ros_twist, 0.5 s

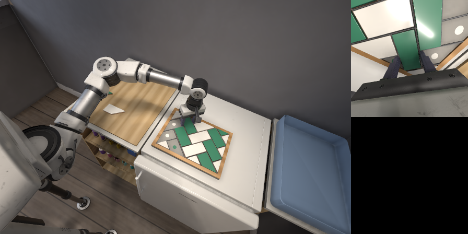R 754 -191 880, -2 -1 -100, -87 49 1, 53. Base. Camera 302 -382 1537, 52 31 -80, 65 -75 13

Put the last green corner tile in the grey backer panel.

twist: {linear: {x: 0.001, y: 0.002, z: 0.028}, angular: {x: 0.00, y: 0.00, z: 0.00}}
gripper: {position: 0.055}
cmd_vel: {linear: {x: 0.000, y: 0.000}, angular: {z: 0.000}}
